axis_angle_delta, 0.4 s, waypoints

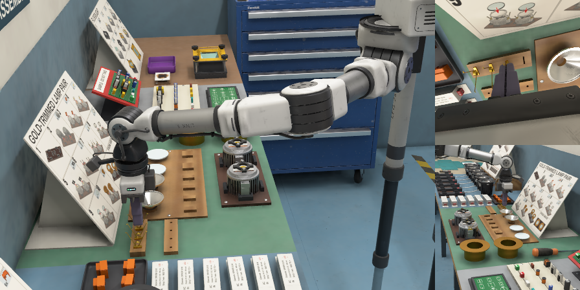R 829 141 45, -1 0 -100, -5 -100 0, 1. Base. Camera 766 1242 741, -10 -90 -43, -99 12 -2

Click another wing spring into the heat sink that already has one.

position: -3.3 -3.1 2.5; gripper: 0.0
base: 0.0 0.0 0.0
